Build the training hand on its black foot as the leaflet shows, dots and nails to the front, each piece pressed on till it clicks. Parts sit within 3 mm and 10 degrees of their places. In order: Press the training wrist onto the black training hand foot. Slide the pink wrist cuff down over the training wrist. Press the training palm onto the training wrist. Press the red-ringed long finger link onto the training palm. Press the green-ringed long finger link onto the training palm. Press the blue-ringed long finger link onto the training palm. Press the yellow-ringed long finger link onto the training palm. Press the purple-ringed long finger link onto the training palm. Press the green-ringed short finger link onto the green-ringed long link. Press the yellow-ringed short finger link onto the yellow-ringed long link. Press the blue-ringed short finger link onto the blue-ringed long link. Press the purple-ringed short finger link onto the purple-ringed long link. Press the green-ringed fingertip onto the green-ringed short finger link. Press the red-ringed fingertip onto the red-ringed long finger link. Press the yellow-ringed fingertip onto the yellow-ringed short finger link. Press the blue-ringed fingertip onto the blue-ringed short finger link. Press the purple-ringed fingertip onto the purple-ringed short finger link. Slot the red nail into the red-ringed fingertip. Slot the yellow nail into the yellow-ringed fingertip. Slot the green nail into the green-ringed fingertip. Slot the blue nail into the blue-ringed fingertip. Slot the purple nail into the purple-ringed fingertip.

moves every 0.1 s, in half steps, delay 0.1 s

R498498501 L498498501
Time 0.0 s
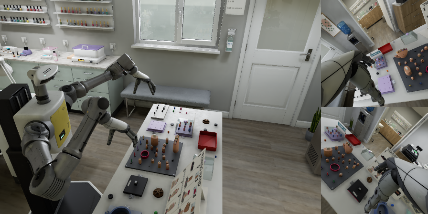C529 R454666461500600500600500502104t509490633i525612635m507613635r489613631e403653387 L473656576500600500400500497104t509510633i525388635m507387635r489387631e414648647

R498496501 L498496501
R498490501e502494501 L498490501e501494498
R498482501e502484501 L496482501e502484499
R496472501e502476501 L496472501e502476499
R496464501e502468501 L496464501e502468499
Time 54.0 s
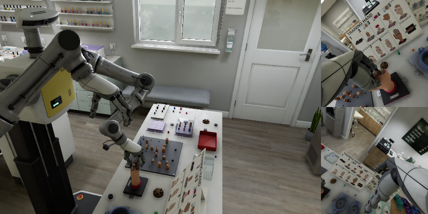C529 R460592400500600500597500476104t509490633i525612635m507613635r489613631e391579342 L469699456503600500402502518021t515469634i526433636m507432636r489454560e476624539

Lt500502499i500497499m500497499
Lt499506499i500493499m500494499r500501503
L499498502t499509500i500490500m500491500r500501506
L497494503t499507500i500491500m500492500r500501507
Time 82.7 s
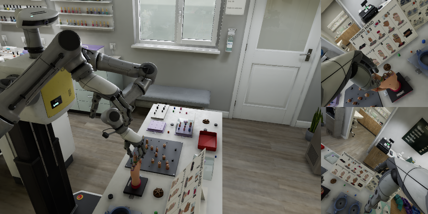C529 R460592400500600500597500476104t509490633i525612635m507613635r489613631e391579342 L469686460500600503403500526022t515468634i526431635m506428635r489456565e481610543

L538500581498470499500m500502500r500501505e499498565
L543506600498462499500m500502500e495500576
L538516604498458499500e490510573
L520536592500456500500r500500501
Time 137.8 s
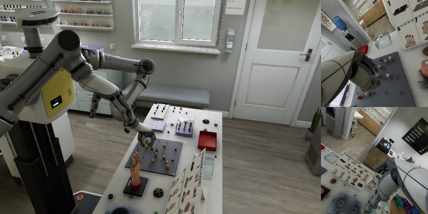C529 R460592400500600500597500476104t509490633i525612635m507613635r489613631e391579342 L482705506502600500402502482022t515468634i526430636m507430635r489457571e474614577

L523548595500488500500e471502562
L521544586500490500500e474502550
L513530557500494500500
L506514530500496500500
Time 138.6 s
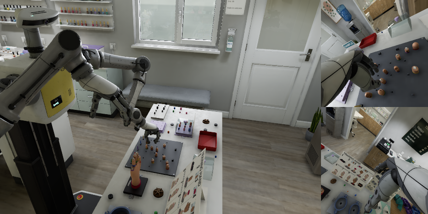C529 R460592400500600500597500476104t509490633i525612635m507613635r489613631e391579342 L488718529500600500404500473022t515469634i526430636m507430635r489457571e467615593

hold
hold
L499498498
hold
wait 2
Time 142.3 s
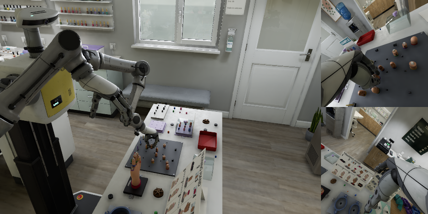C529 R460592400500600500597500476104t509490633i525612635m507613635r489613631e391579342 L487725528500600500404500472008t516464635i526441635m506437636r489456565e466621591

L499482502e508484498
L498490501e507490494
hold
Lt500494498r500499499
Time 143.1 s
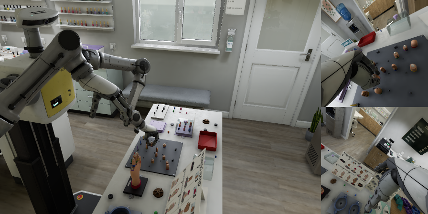C529 R460592401500600500597500476104t509490633i525612635m507613635r489613631e391579342 L487722528500600500404500473008t516464634i526441635m506437636r489455564e467618591

L502480470500530500500t499494499
L503466449499548498500t499494499e516468490
L504458437498560499500t499494499e519456487
L504454431498568499500t499494498e519450487
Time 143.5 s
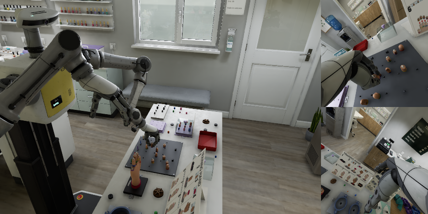C529 R460592401500600500597500476104t509490633i525612635m507613635r489613631e391579342 L488716519501600500400501503008t516464634i526441635m506438636r489455564e469612590

L506452428498570501500t499493498m500504498r500500499e519446485
L506452428498570501500t499492498e518446483
L506452430498570499500t499493498r500500498e518444481
L506452430498570499500t499493498e518446474
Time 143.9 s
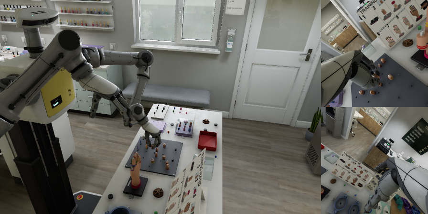C529 R460592400500600500597500476104t509490633i525612635m507613635r489613631e391579342 L490707504501600499414501550008t516463634i526440635m506437636r489455563e473601586

L508452428498570499500t499493498e517452471
L508452428498570501500t499493498e519452462
L508452428498570499500t499493498e518456458
L506452428498570499500t498493498e518458452
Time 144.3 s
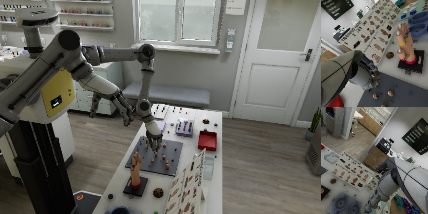C529 R460592400500600500597500476104t509490633i525612635m507613635r489613631e391579342 L491699491502600498443502582008t516463634i526440635m506437636r489455562e476593581

L506452428498572499500t498493498
L506452428498570501500t498493498
L508452428498570499500t498493498
L506452428499570498500t498493498r500499499
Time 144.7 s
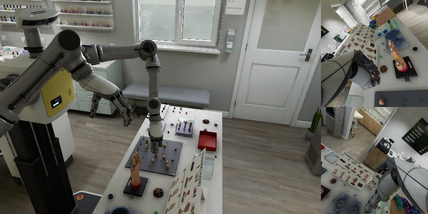C529 R460592400500600500597500476104t509490633i525612635m507613635r489613631e391579342 L493688474502600496496504600008t516463634i526440635m506437636r489455562e480584567

L498456432499570498500t498493498
L491458434499570498500t498493498
L477466444499570496500t498493498
L462474452499570496500t498493498
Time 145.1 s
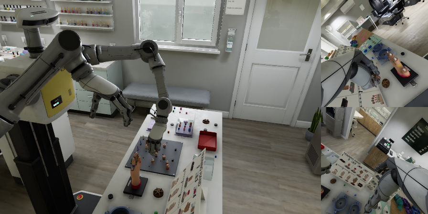C529 R460592400500600500597500476104t509490633i525612635m507613635r489613631e391579342 L491681460502600495545503589008t516463634i526440635m506437636r489454561e482582551

L445482459499568498500t498493498m500505498
L433490466501568498500t497493498
L424494473501570496500t497493498
L421498476499568496500t497493498
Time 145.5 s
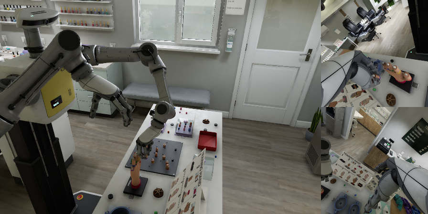C529 R460592400500600500597500476104t509490633i525612635m507613635r489613631e391579342 L479678452503600494583501556008t516463634i526440635m507438636r489454561e482582537

L426506480499560496500t497493498
L440518485501548498500t497493498
L463532491502528499500t497493498
L483542498500512500500t497493498
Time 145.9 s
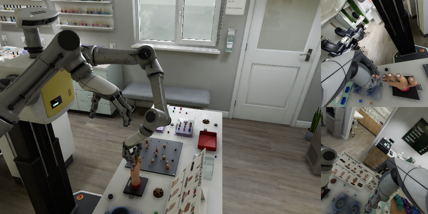C529 R460592400500600500597500476104t509490633i525612635m507613635r489613631e391579342 L467682448502600493597499525008t516463634i526440635m507438636r489454561e481584525

L495534503500502500500t497493498
L499518504t497493498
Lt497493498
Lt497493498
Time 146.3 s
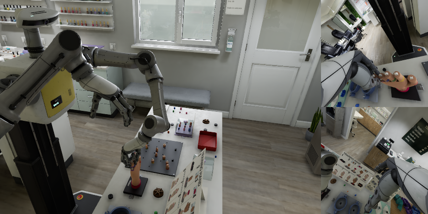C529 R460592400500600500597500476104t509490633i525612635m507613635r489613631e391579342 L467687449502600493597500524008t516463634i526440635m507438636r489454561e480588524

Lt497493498
Lt497493498
Lt497493498
L499500502t497493498
L499500504t497493498
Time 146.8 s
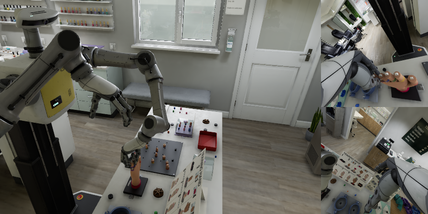C529 R460592400500600500597500476104t509490633i525612635m507613635r489613631e391579342 L467687448502600493597499524008t516463634i526440635m507438636r489454561e480588524

Lt497493498
Lt497493498
Lt497493498
Lt497493498
Lt497493498
Lt497493498
Lt497493498
Lt497493498
Lt497493498
Lt497493498
Lt497493498
Lt497493498
Lt497493498
Lt497493498
Lt497493498
Lt497493498
Lt497493498
Lt497493498
Lt497493498
Lt497493498
L497498503500502500500t497493498
L497498505501504502500t497493498
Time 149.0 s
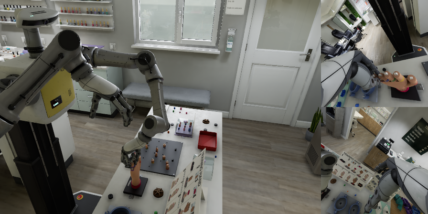C529 R460592400500600500597500476104t509490633i525612635m507613635r489613631e391579342 L467687449502600493597499524008t516463634i526440635m507438636r489454561e480588524

L497500505499506504500t497493498
L499504504499508504500t497493498
L499510504499506504500t497493498
L499512502t497493498
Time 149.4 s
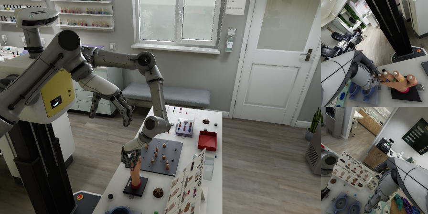C529 R460592400500600500597500476104t509490633i525612635m507613635r489613631e391579342 L467688449499600493598502520008t516463634i526440635m507438636r489454561e480591523

L497512503t497493498
L497510503t497493498
L499508502t497493498
Lt497493498
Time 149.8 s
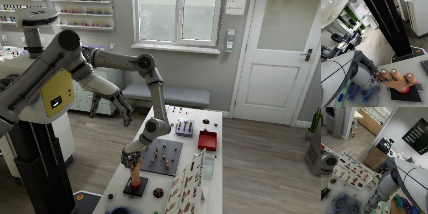C529 R460592400500600500597500476104t509490633i525612635m507613635r489613631e391579342 L466690449498600493598503519008t516463634i526440635m507438636r489454561e480593523

Lt497493498
Lt497493498
Lt497493498
Lt497493498
Lt497491497i500503499m500506497r500500501
Lt498484495i499507498m500509496
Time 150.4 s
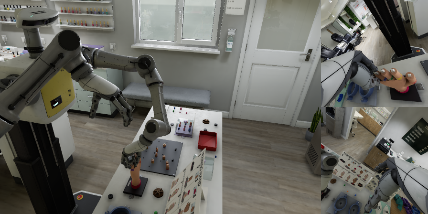C529 R460592400500600500597500476104t509490633i525612635m507613635r489613631e391579342 L467691449498600493598503519008t516463634i526440635m507438636r489454561e480593523

Lt499478492i498509497m499512494
L497502503t499478492m499512494r500500499
L497504503t499478492i498509497m499513494
L497508503t498485495i499506498m500509496r500500498
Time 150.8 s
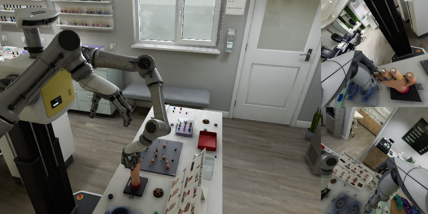C529 R460592400500600500597500476104t509490633i525612635m507613635r489613631e391579342 L467691449498600493598503519006t516462634i526441636m506438635r489454562e480593523

L497512503t498483494i498507497m500510495
L497514503t498480493m500511495
L499516504t499478492i498507497m499512495
Lt498478492
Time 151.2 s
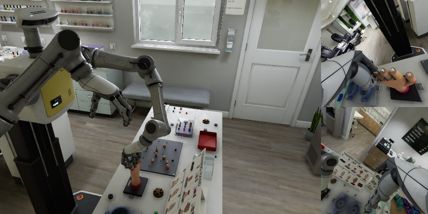C529 R460592400500600500597500476104t509490633i525612635m507613635r489613631e391579342 L466692449499600493598503520006t516463634i526442635m507439635r489454560e480594523

Lt498478492i498508497
Lt498478492m500512494
L497512503t498479492
Lt498479492
L497506503t498479492
L497500503t498479492
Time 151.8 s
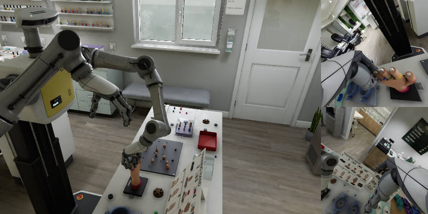C529 R460592400500600500597500476104t509490633i525612635m507613635r489613631e391579342 L467692449499600493598503519005t517462634i526442635m506438635r489454560e480594523

L497496503t497479492
L497492503t497479492
L497492503t497479492
L497492503t497481493i498507497m500512495
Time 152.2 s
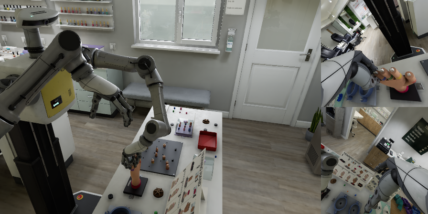C529 R460592400500600500597500476104t509490633i525612635m507613635r489613631e391579342 L467692449498600493598503519005t517462634i526442635m506438635r489454560e480594523

Lt497479492i498508497m500513494
Lt497479492
Lt497484495i498506498m499510496
L497494503t499494498i499502499m499503498
Lt500501500i500499500m499500500
L497496503m500499500
L497498503i500499500
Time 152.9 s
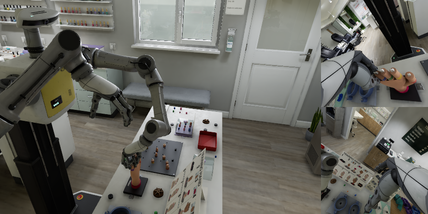C529 R460592400500600500597500476104t509490633i525612635m507613635r489613631e391579342 L467691449498600493598503519008t516463634i526441635m506437636r489454560e480593523

L497502503t500500499i500499500m501499500
Lt500502500i500497500m500497500
L499500502t499506500i500491500m500492500r500501503
L499496502t499506500i500491500m500494499r500502506
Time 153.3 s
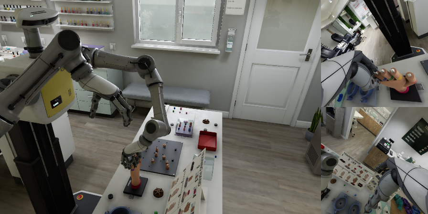C529 R460592400500600500597500476104t509490633i525612635m507613635r489613631e391579342 L466692449498600493598503519013t516466634i526439635m507435636r489454560e480594523

L499492502t499504500r500503507
L499484504t500499500i499497500r500502507
L499464504r500500505
L499442504t500499500i500499500
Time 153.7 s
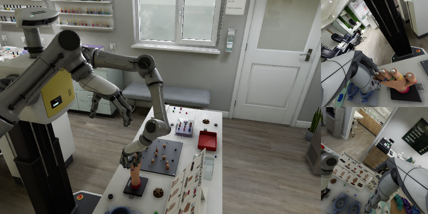C529 R460592400500600500597500476104t509490633i525612635m507613635r489613631e391579342 L466690449498600493598503519024t515471634i526431635m507430635r489457568e480593523

L500434508500494500500i500499500r500500502
L506436513500486500500
L513450526501470502500
L522468537501456504500
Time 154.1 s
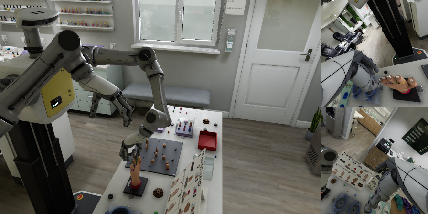C529 R460592400500600500597500476104t509490633i525612635m507613635r489613631e391579342 L467678450499600493597502524024t515469634i526430635m507430635r489457571e481583528

L532490551503440505500
L538506558502428506500
L536518557501426504500e500500591
L531526554501430504500
